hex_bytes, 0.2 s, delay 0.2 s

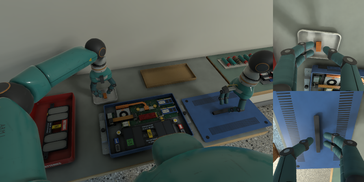R 400 544 396, -1 100 0, -26 0 97, 24, tips 0 -21 146, 12 20 147, -12 20 147. L -139 560 475, -1 100 0, 95 0 31, 21, tips 0 20 145, 12 -19 147, -12 -19 146. Base. Camera 592, 1 76 65, 100 -2 0

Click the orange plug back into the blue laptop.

800800800800800800CED8008008008008008008008008008007F6844800800800D51800800800800800800800800800800800800
